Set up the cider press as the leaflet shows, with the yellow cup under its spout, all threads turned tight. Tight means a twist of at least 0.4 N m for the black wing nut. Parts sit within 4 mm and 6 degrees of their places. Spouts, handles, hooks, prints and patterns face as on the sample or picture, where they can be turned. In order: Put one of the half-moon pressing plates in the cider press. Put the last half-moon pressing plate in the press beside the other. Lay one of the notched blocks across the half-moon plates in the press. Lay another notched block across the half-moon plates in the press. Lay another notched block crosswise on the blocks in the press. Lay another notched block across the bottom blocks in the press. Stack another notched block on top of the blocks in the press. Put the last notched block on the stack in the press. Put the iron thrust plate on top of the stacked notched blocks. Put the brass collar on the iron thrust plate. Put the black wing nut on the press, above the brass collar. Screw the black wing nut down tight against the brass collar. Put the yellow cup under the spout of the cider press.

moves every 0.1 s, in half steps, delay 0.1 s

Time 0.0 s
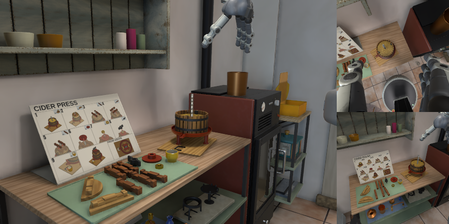C512 R554489520478590539588502547152t500408676i530590678m500590678r470590678e638397429

hold
Ri500503499r500503499
Ri500513494r500513494
Ri500520490r500520490
Ri500527483r500527483
Ri500521485r500521485
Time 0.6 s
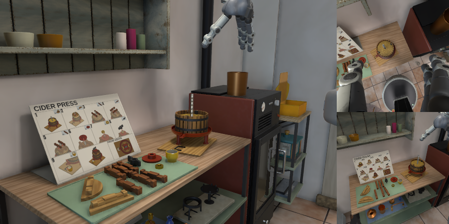C512 R554489520478590539588502547152t500407676i530610668m500590678r470610668e638397429

Ri500514489r500514489
Ri500507494r500507494
hold
Rt500501500m500499500
R488506486500494500500t500509500m500491500
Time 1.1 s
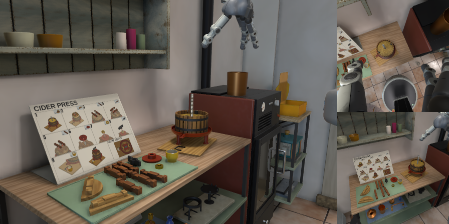C512 R554489520478590539588502547152t500407676i530624657m500590678r470624657e638397429

R470514465500482500500t500512500m500488500
R450522445500474500500t500511499m500489499
R437528436500468497500t500509499m500490499
R429532429500466497500t500507500m500489500
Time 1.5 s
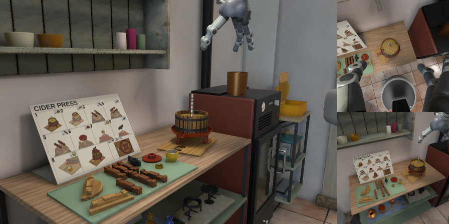C512 R547492513473590536582502557136t500419676i530624657m500578678r470624657e637397429

R426532429500466500500t500507500m500488500
R429532429500466500500t500507500m500488500
R432534429500466500500t500507500m500488500
R430536428501466502500t500508500m500488500
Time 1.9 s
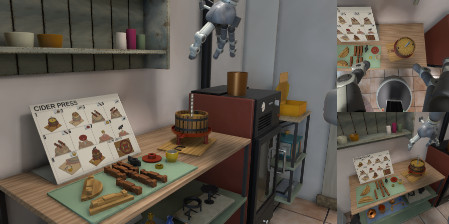C512 R529500495466590527562499579111t500428676i530624657m500562678r470624657e630398432

R432538427500466503500t500508499m500488500
R435540430500468503500t500509499m500488497
R435542430501468502500t500509500m500488492
R436544428503468503500t500509500m500487486
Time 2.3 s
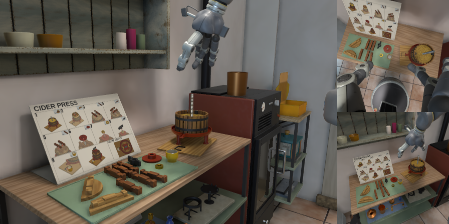C512 R516508481460590520543499590090t500436676i530624657m500549677r470624657e623399434

R438548427501470504500t500510500m500488485
R440550430500470503500t500510500m500489490
R440552430500468503500t500511496m500490496
R443554430501468504500t500512490m500494499
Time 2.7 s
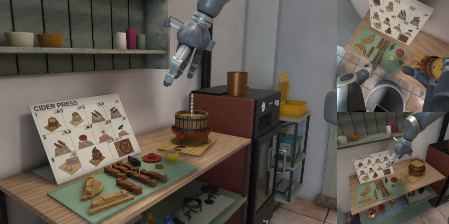C512 R502519465456589511520498598063t500446676i530624657m500532661r470624657e612402437

R446556431501470504500t500512486m500495500
R446560431500470503500t500513486m500495500
R448562434500470503500t500510491
R450566435500470503500t500508495m500497500
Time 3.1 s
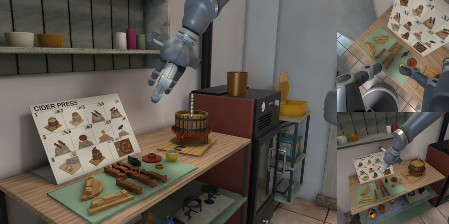C512 R489531449453588500496497600039t500463662i530624657m500525660r470624657e598408441

R454568437500468503500t500506499
R467552455500476503500t500505500
R486522483t500503501
Rt500505499i500497502m500494497r500497502
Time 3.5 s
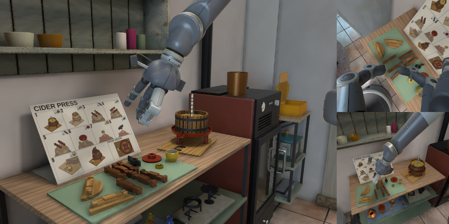C512 R480545435453588491475497597027t500471658i530624657m500522660r470624657e584417445

R501498502t500504500i500501500m500499500r500501500
Rt500504499i500499501m500494498r500499501
R491512492500494500500t500502500i500502499m500503501r500502499
R480530480500484497500m500503501
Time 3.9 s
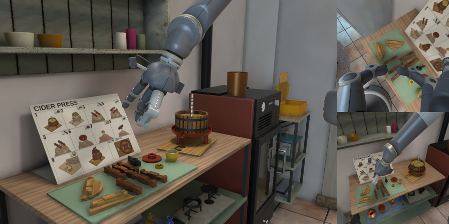C512 R479546435453588490474497597020t500476658i530624657m500519659r470624657e584417446

R467550468502476496500
R459562456503472495500
R461566449503472495500
R470572449502472496500
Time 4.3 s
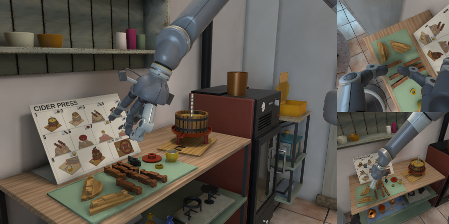C512 R473555428458589484458497591022t500476658i530625657m500521660r470625657e573426449

R479576454502474496500
R486576459502478499500
R493568467502482499500
R496554477502488499500
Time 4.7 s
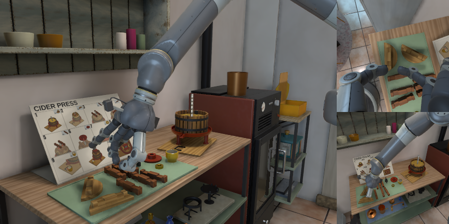C512 R468572417465591478441497581022t500476658i530625657m500521660r470625657e561441449

R497532490500492500500
hold
R501500502
hold
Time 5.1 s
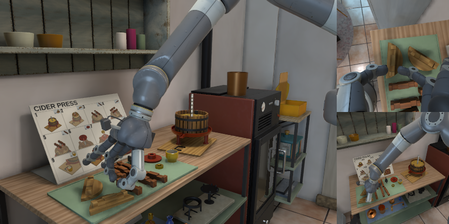C512 R467580414467591476435497576022t500476658i530625657m500522660r470625657e557448450

hold
hold
R498518501
R498536501t500504500m500496500
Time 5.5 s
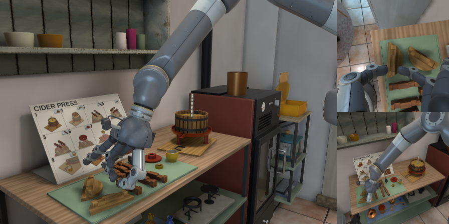C512 R467580414467591476436497576022t500476658i530625657m500522660r470625657e557447450

R498542501t500505500m500495500
R498536501
R500522500t500504500m500495500
Rm500495500
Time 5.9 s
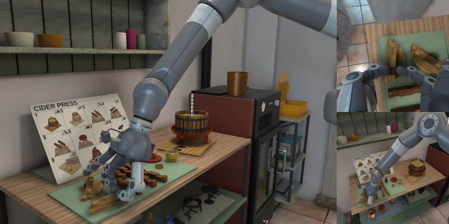C512 R467589414467591476436497576013t500481658i530625657m500517660r470625657e554453450

Rt500498500m500500501
Rt500503498i500498502m500493496r500498502
Ri500495504r500495504
Rt500505498i500495505m500492496r500495505
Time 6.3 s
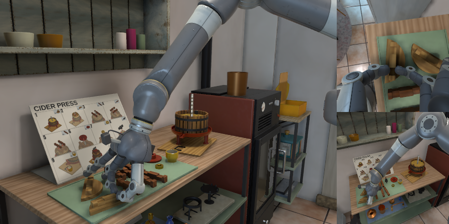C512 R467589414467591476436497576010t500481657i530624658m500514660r470624658e554454450

Rt500503499m500496499
Ri500496503r500496503
hold
Ri500497502m500496498r500497502
R500494500
R500484500
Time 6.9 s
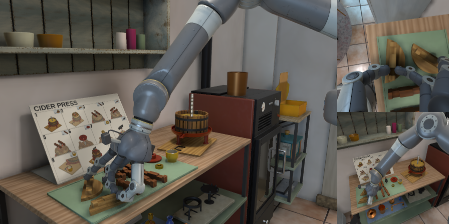C512 R467589414467591476436497576010t500482657i530616664m500514660r470616664e554454450

R500470500
R500460500t500504498m500494497
R500458500i500499501r500499501
R500460500t500505498i500497502m500493497r500497502
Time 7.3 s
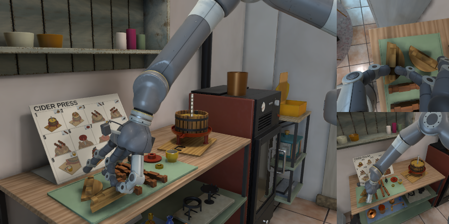C512 R467582414467591476436497577009t500482658i530616664m500514660r470616664e556450450

R501476502m500492496
Rt500506497i500497502m500491495r500497502
R500500500i500498502m500490495r500498502
hold
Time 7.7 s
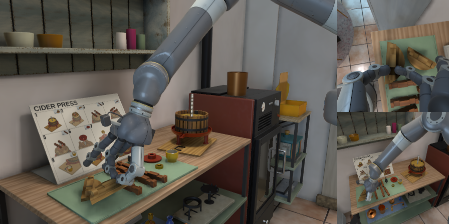C512 R467578414467591476436497577009t500482658i530613666m500514660r470613666e558446449

R501496504t500507496i500497502m500488494r500497502
R510486523e512490524
R522474547t500508496m500487493e526480543
R532462568498498501500t500509495i500498501m500486492r500498501
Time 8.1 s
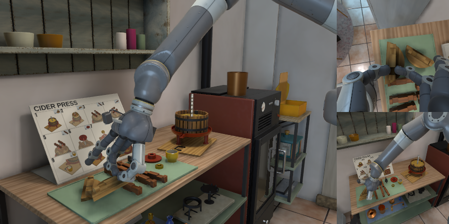C512 R468576417467591476436497576009t500482658i530609669m500514660r470609669e559445451

R538456578498496501500t500510495i500497502m500485492r500497502
R540456584498494501500
R544456586498494501500i500497502m500483490r500497502
R544454589496492501500t500511494i500497502r500497502
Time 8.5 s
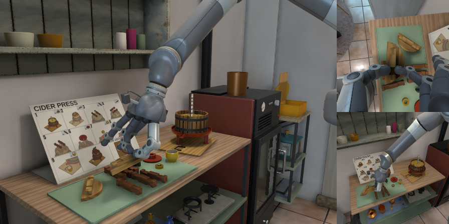C512 R476567435466591475433496574009t500482658i530607670m500514661r470607670e570438465

R546454587496492501500
R547456589497492503500t500512493i500497501m500481489r500497501
R547458586496490501500
R546460587496490501500t500513492i500497501m500480487r500497501
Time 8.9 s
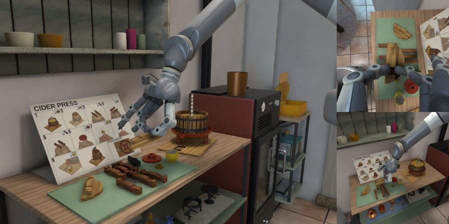C512 R487557454466590471429496570008t500482658i530603672m500514661r470603672e585433479

R547462589496490501500
R550462586494488502500i500497502m500479486r500497502
R551464588495488504500e569508549
R551466588495488504500t500514491i500497502m500477485r500497502
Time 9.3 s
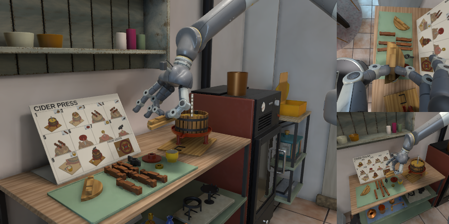C512 R498548473467588465423497564008t500482659i530600674m500514661r470600674e600432490

R551466588494490502500
R553468586496490501500t500515490i500497501m500476484r500497501
R553470589496488501500
R551472588496488501500i500497501r500497501
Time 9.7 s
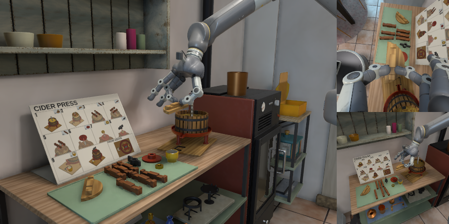C512 R510541493468586460418497558008t500482659i530597675m500514661r470597675e614433498

R551474590496490501500
R550474592496490501500
R548476593496490501500e526530528
R545482596496492501500
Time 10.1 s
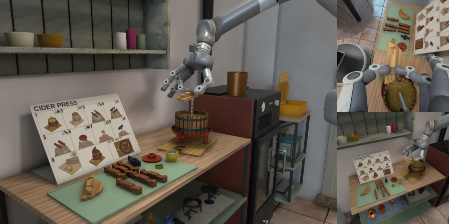C512 R521535513470584455414497551008t500482659i530595676m500514661r470595676e622437503

R542484595496492501500
R534488598497492500500
R525494600497494500500
R514500596497496500500
